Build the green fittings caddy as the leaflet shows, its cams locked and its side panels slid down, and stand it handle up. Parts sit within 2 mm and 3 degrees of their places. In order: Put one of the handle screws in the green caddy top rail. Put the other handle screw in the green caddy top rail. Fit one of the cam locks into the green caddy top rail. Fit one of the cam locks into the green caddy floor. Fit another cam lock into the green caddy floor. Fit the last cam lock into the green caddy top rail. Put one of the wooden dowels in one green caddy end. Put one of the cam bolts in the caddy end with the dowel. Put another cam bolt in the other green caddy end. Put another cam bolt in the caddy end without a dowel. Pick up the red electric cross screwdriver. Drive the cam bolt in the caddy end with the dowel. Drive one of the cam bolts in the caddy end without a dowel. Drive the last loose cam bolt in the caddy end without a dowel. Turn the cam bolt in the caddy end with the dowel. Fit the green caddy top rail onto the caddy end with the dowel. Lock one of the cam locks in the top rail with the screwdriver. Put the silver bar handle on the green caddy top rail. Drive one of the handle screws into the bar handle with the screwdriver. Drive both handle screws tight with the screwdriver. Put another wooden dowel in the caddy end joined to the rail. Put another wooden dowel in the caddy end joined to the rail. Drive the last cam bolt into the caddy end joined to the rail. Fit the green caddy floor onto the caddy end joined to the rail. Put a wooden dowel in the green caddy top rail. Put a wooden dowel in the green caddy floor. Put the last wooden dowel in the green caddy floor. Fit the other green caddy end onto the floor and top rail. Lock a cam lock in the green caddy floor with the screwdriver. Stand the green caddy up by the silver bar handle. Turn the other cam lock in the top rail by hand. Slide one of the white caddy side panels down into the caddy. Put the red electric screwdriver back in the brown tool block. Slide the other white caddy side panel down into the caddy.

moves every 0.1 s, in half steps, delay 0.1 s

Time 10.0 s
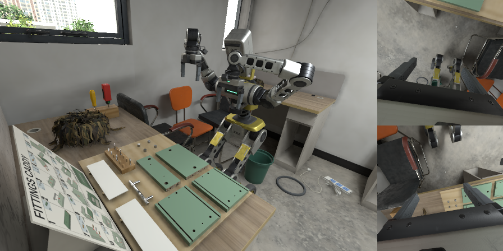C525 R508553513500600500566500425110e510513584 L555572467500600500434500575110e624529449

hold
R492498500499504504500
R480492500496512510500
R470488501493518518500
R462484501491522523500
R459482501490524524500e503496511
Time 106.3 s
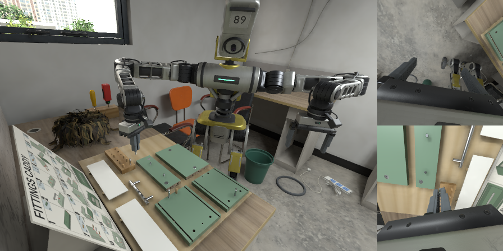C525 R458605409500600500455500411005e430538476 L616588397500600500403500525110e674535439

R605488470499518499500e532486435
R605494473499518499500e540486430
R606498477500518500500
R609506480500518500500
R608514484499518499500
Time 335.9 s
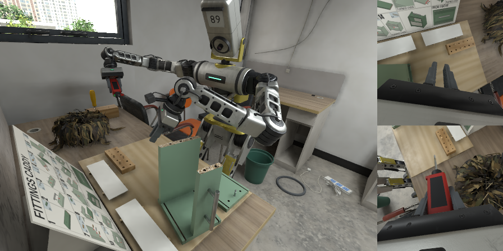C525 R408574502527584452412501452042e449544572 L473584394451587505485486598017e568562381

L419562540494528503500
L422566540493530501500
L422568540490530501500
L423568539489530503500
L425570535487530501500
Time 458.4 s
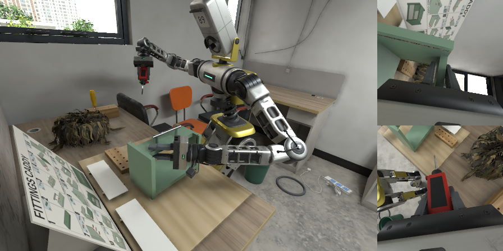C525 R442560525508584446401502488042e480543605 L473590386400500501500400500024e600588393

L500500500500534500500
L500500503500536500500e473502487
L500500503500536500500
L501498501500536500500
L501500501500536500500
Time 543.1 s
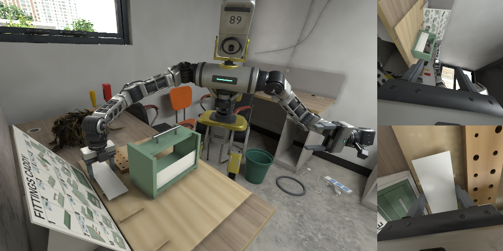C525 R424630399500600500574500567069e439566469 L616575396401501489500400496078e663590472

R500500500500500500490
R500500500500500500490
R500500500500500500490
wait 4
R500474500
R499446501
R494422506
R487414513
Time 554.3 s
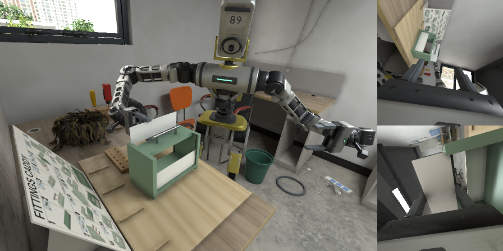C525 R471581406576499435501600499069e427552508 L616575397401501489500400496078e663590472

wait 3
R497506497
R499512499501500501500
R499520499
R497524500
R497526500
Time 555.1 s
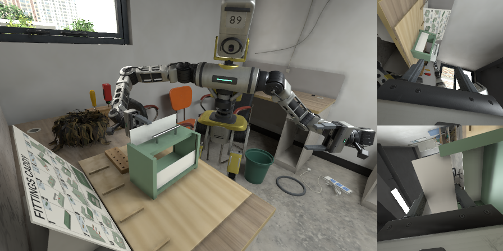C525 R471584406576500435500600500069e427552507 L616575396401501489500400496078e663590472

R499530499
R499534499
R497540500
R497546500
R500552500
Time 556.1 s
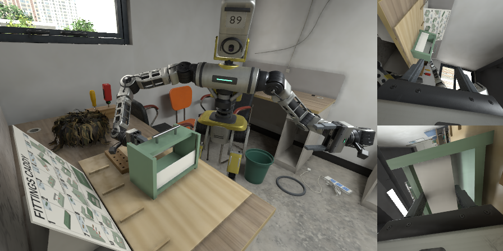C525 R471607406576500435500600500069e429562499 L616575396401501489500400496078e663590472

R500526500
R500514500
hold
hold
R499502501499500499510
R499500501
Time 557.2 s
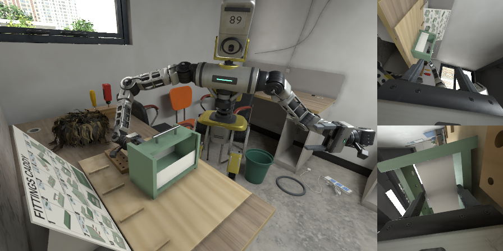C525 R470611406576500435500600500079e430564497 L616575396401501489500400496078e663590472

R487500513
R479498518
R470494527
R467492529
R469492525
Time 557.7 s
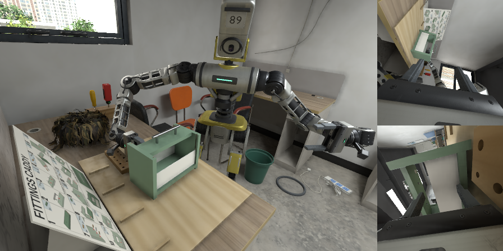C525 R465611411576500435500600500079e429563501 L616575396401501489500400496078e663590472

R481496515
hold
hold
hold
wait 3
R489482508
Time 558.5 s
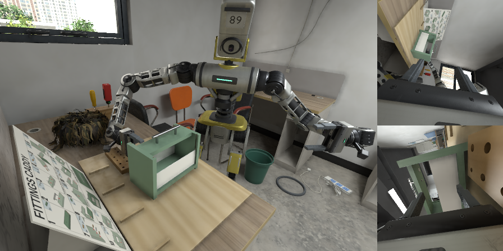C525 R461610414576500435500600500079e428562503 L616575396401501489500400496078e663590472

R479462518
R473442524
R473430524
R476420521
R481416515
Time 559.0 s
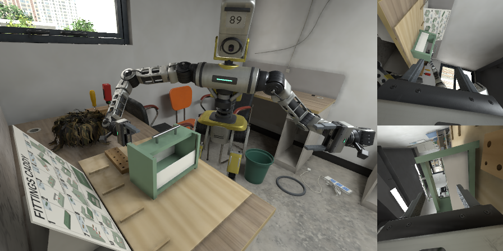C525 R456598419576500434500600500079e427555511 L616575396401501489500400496078e663590472

R486416511
R489422508
R491438508
R494456506
R497478503
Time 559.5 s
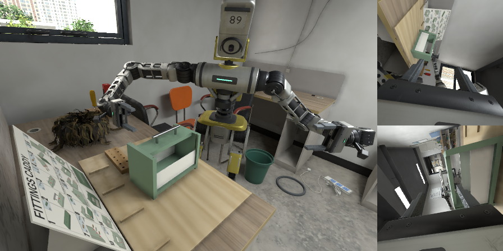C525 R452578422576500434500600500079e428547521 L616575396401501489500400496078e663590472

hold
hold
hold
R500500500
hold
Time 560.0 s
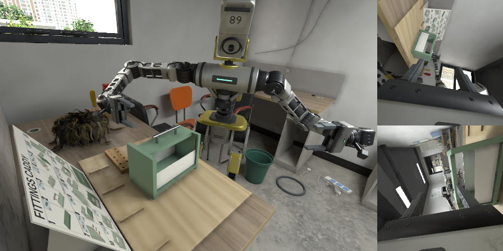C525 R452575423576500435500600500079e428546522 L616575396401501489500400496078e663590472

hold
hold
hold
hold
hold
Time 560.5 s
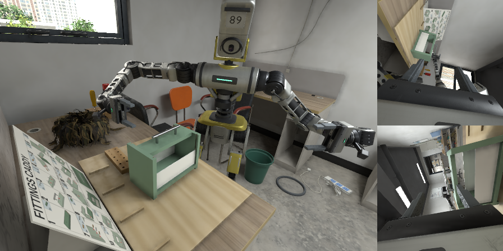C525 R452575423576500435500600500079e428546522 L616575396401501489500400496078e663590472

done
